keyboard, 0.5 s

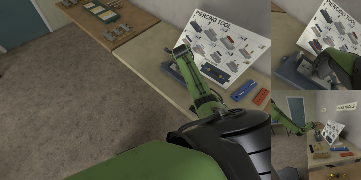R 285 626 549, -1 100 0, 74 1 68, 9, tips 15 35 125, 24 59 126, 6 59 125, -10 40 66. Base. Camera 690, 0 86 51, 100 0 0

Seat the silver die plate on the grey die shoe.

> d2 f5 s2
